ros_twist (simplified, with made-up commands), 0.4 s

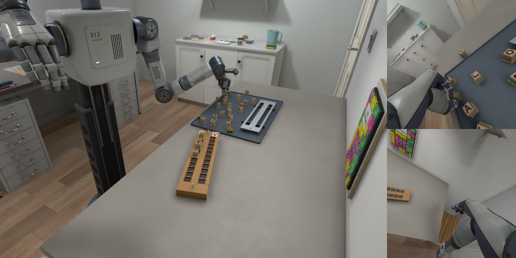R 469 -328 1261, 0 0 -100, 100 0 0, 96, tips 15 -12 123, 21 106 124, 4 106 125, -13 107 122, -28 104 102. L 256 631 890, 0 0 -100, 23 -97 0, 6, tips 15 -32 125, 16 -61 126, 7 -44 74, -10 -40 66, -21 -39 59. Base. Camera 1046 -487 1434, -59 63 -50, 73 69 1

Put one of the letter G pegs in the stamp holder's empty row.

right_twist: {linear: {x: 0.000, y: 0.000, z: 0.000}, angular: {x: 0.00, y: 0.00, z: 0.00}}
right_gripper: {position: 0.096}
right_thumb: {thumb_x: 0.000, thumb_y: 0.000, thumb_z: 0.000}
right_index: {index_x: 0.000, index_y: 0.000, index_z: 0.000}
right_middle: {middle_x: 0.000, middle_y: 0.000, middle_z: 0.000}
right_ring: {ring_x: 0.000, ring_y: 0.000, ring_z: 0.000}
right_little: {little_x: 0.000, little_y: 0.000, little_z: 0.000}
left_twist: {linear: {x: 0.000, y: 0.000, z: 0.041}, angular: {x: 0.00, y: 0.00, z: 0.00}}
left_gripper: {position: 0.000}
left_thumb: {thumb_x: 0.003, thumb_y: -0.021, thumb_z: -0.008}
left_index: {index_x: 0.002, index_y: 0.025, index_z: -0.009}
left_middle: {middle_x: 0.000, middle_y: 0.000, middle_z: -0.009}
left_ring: {ring_x: 0.000, ring_y: 0.000, ring_z: -0.009}
left_little: {little_x: 0.001, little_y: 0.001, little_z: -0.008}
cmd_vel: {linear: {x: 0.000, y: 0.000}, angular: {z: 0.000}}
